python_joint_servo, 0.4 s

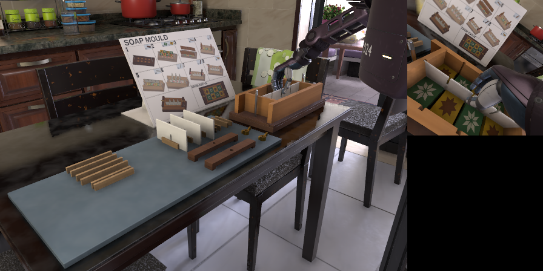R joints 93 129 -124 84 120 -25 -23, 132 -618 843, 11 17 -98, 76 -65 -3, 17, tips 13 24 105, 18 54 106, 3 53 105, -10 54 102, -23 56 92. Torso joints 672. Base. Camera 349 471 1166, 4 -91 -42, -100 -4 -1
arm.servo_j([1.617, 2.251, -2.172, 1.472, 2.094, -0.439, -0.396])
arm.gripper.move(0.017)
arm.move_thumb(0.013, 0.024, 0.105)
arm.move_index(0.018, 0.054, 0.106)
arm.move_middle(0.003, 0.053, 0.105)
arm.move_ring(-0.010, 0.054, 0.102)
arm.move_little(-0.023, 0.056, 0.092)
torso.move(0.672)
base.move(0.000, 0.000, 0.000)

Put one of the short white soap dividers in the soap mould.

arm.servo_j([1.473, 2.285, -2.004, 1.553, 2.085, -0.490, -0.318])
arm.gripper.move(0.016)
arm.move_thumb(0.012, 0.025, 0.105)
arm.move_middle(0.003, 0.054, 0.105)
arm.move_little(-0.023, 0.057, 0.092)
